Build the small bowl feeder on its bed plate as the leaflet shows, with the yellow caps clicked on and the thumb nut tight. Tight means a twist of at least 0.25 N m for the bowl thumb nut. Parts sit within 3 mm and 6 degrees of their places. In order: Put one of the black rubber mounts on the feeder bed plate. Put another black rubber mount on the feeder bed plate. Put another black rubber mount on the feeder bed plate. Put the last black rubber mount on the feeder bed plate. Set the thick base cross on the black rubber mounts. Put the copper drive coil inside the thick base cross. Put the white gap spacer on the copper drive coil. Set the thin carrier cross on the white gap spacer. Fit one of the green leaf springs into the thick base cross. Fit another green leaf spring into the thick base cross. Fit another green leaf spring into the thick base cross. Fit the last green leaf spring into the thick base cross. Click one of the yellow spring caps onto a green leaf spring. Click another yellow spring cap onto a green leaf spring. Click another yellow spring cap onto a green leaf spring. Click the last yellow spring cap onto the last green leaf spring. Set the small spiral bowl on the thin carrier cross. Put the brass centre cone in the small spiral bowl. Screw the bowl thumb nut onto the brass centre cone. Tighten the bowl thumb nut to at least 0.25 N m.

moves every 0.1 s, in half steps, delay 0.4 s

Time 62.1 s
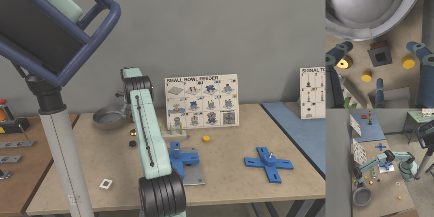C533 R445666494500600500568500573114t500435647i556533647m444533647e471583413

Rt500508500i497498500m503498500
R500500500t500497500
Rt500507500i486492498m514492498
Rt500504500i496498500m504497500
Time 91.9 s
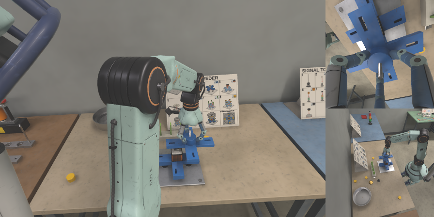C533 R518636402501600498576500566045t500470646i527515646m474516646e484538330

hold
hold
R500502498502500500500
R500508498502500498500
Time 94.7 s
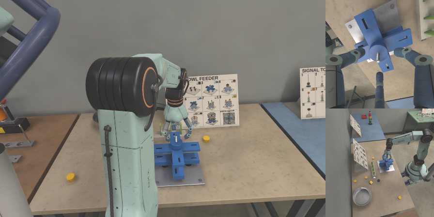C533 R506630404501600500577499564067t500458646i536521647m464521646e481537327

R519534605502542500500
R519534605502542500500
R517534600502540500500
R515534582502532500500
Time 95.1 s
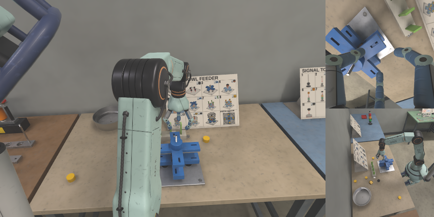C533 R510634425500600499592500540067t500458646i536521647m464521646e486543344

R509534554502520498500
R505526527504510499500
hold
hold
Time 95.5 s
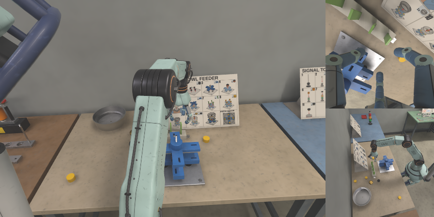C533 R514641446500600498599500511067t500458646i536521647m464521646e492557363

R500500500500500500500
hold
hold
R500520500t500512500i490494500m510494500
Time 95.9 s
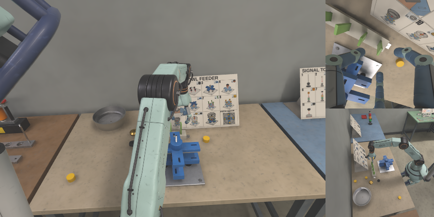C533 R515646452500600500600500504067t500458646i536521647m464521646e493564370

R502540502502498500500
R501548504t500512500i489494500m510494500
R500540500500500500500t500511500i490494500m510494500
R500524500t500504499i495497498m505497499
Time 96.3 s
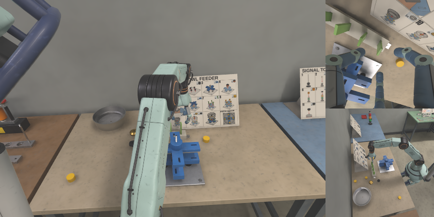C533 R515646452500600500600500504066t500459646i536520647m464521646e493564370

Rt500514494i481489491m518490492
Rt500503499i495497498m504498498
Rt500513496i485491493m515491493
Rt500496503i507504504m495503504
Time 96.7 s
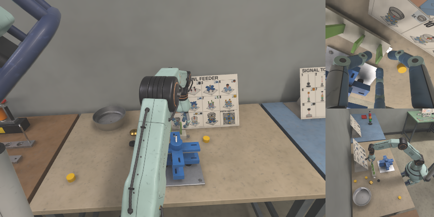C533 R515655452500600500600500504035t500475647i522513647m477513647e494566372

Rt500504499i495497499m506497499
Rt500493503i509505505m496502505
Rm499501503
Rm499501503
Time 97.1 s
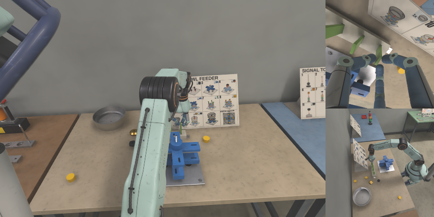C533 R516656452500600500600500504009t500485643i509505641m489506641e494566372

Rm503498501
Rm504498500
Rm505497500
Rm505497500
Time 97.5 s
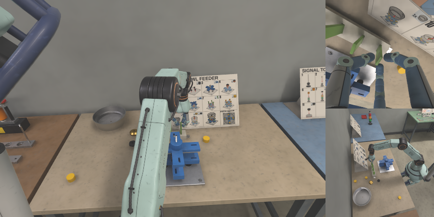C533 R516656452500600500600500504021t500479646i517509646m486508646e494566372

Rm505497500
Rm505497499
Rt500503499i496498498m504497497
Rt500510496i488493494m511493492
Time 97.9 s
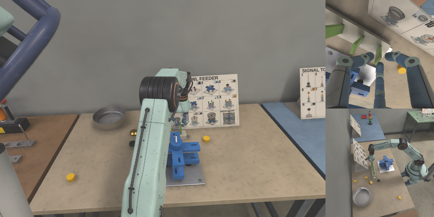C533 R516656452500600500600500504020t500478646i518510646m490506647e494566372

Rt500516493i481489489m517490486
Rt500514494i483490490m517490487
hold
hold
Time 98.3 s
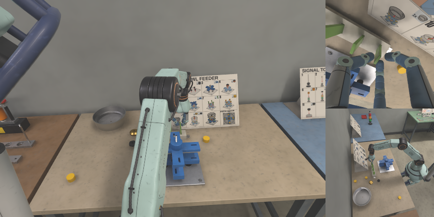C533 R516656452500600500600500504013t500480646i516509645m496503645e494566372

hold
R500482500t500512494m515490488
R500462500
R500448498
R500438498
R498424500
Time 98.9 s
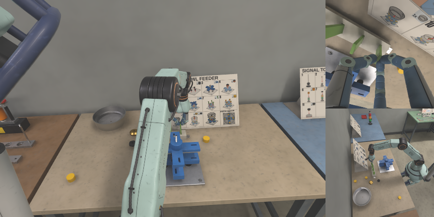C533 R516656452500600500600500504002t500485644i510504642m499502643e494566372

R498408498
R494402487500500498500
R486406473499500496500
R472424453499500492500
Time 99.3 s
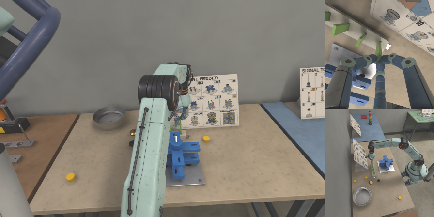C533 R516645452500600500600500504002t500485644i510505642m499502643e494563370

R459444432500500486500
R451468419499500484500
R450488414499502484500
R453504417499502484500
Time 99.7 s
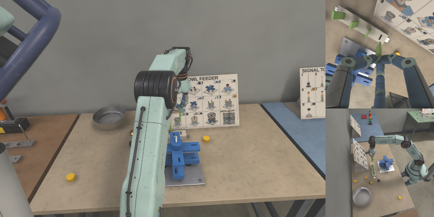C533 R514625449502600500600498504002t500485644i510505642m499502643e492558365

R460512426498500486500
R476524451499500492500
R493532481
R503524496498500500500
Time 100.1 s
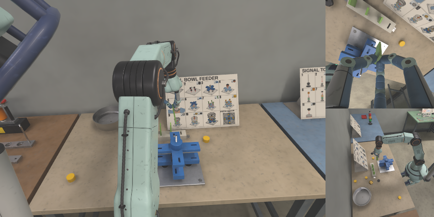C533 R504617433513599501599487504002t500485644i510505642m499502643e483545347

hold
hold
hold
R505502497504500501500
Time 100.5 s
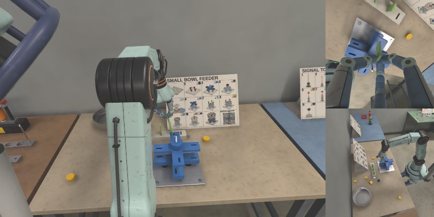C533 R499622422520598501598480504002t500485644i510505642m499502643e480540337

R507504493506500503500
R505502493
R503500496502500500500
R502504498
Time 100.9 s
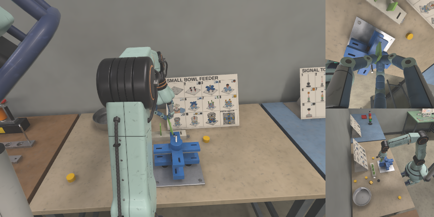C533 R499623422521598500598479504002t500485644i510505642m499502643e481540337

R502508498
R502508498
R502510498
R504520499
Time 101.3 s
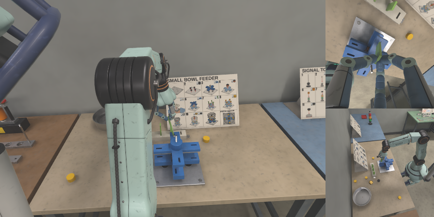C533 R500623420519598503598481503002t500485644i510505642m499502643e481539335

R506532501
R510542502
R510546502
R510548500
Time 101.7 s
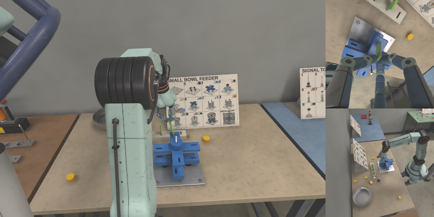C533 R501625420519598503598480503002t500485644i510505642m499502643e481539335

R510544500
R508536499
R506530499
R504526501
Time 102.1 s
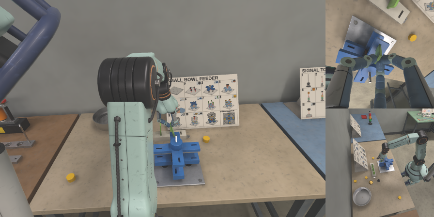C533 R503634420519598503598480504002t500485644i510505642m499502643e481541338

R504520501
R502512500
hold
hold
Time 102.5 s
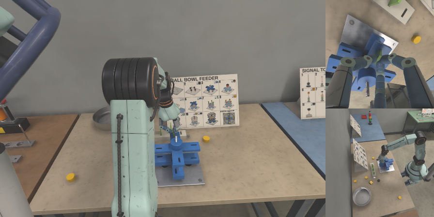C533 R505642420519598503598481504002t500485644i510505642m499502643e482542341

hold
Rt500510495i489494494m513491490
Rt500503498i496499499m501498497
Rt500495501i506504503m487506502
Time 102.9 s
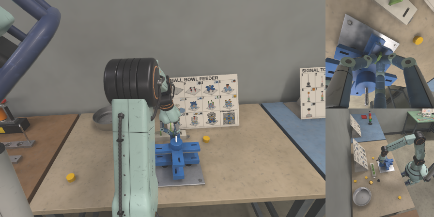C533 R505645420519598503598480504002t500485644i510505642m499502643e482543342

Rt500493502i509506504m482509503
Rt500493503m482509504
Rt500496502m490505502
R498490500m497501501
R494468499t500497501
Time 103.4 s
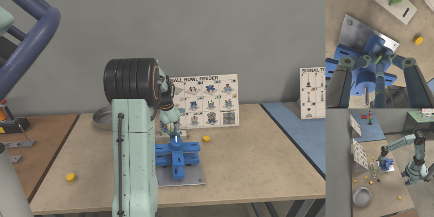C533 R505645420519598503598480504010t500483644i512506644m493505644e482542342

R490456521499500504500t500499500
R490458557498500510500
R493476590497500516500t500501500
R494490605497500520500
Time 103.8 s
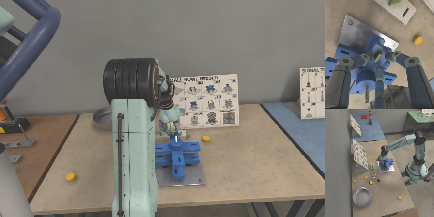C533 R505643420519598503598481504028t500478647i519511646m480511647e482542341

R495508601497500520500
R497528591497500516500
R498544569500500512500
R500546535
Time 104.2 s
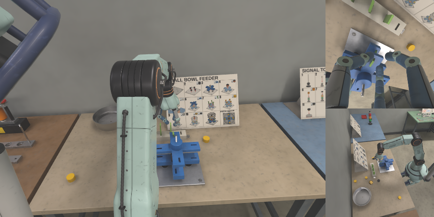C533 R503636434511599502599489504028t500478647i519511647m481511647e483546348

R501534508
R500516500
hold
hold
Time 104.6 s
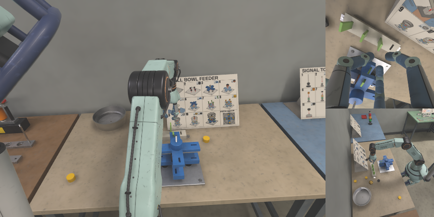C533 R502642451500600499600500503027t500478647i519511647m481511647e487559366

hold
R500522500500498500500
R500542500
R500548500
R500540500
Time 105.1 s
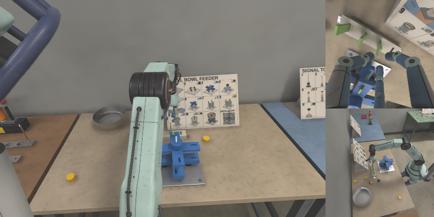C533 R502645451500600500600500503027t500478647i519511647m481511647e488561368

R500524500
hold
R500502500
hold
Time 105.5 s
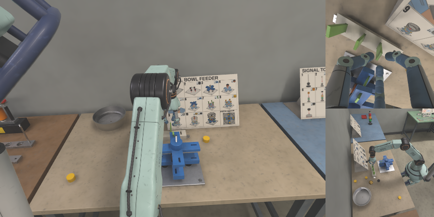C533 R502652451500600500600500504027t500478647i519511647m481511647e488563370

R500500500t500506500i496498500m505497500
hold
Rt500506500i496498500m505497500
Rt500506500i496497500m505497500
Rt500505500i496497500m505497500
